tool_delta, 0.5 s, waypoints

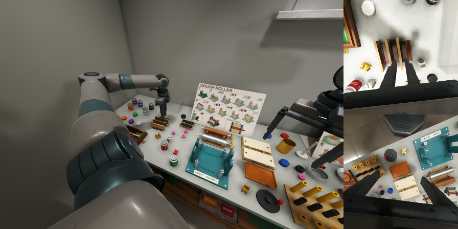R 407 341 239, 0 100 0, -58 0 81, 128. L -59 528 655, 0 100 0, 35 0 94, 24. Base. Head 55 38. Camera 607, 0 62 78, 100 0 0

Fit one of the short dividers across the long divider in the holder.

R500500500500500500500 L499500545500501499500 B500500500
